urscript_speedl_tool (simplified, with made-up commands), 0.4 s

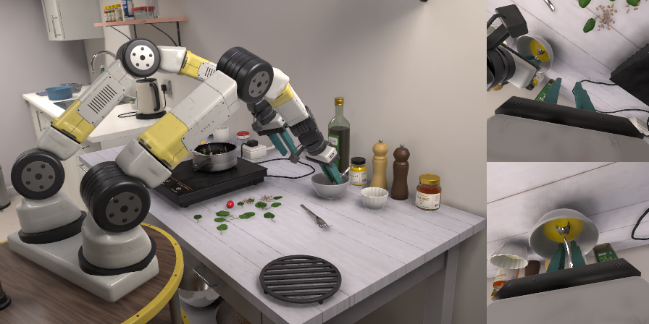R 271 525 1337, 45 84 30, -55 0 84, 16. L 126 438 1396, 46 86 21, -74 24 63, 32. Camera 577, -2 32 95, 100 6 0

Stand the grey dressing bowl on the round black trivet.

right: speedl(in_tool([0.000, -0.011, -0.078, -0.04, 0.07, 0.00]), a=5)
right: rq_move(219)
left: speedl(in_tool([0.008, -0.026, 0.027, 0.00, 0.03, 0.03]), a=5)
left: rq_move(181)
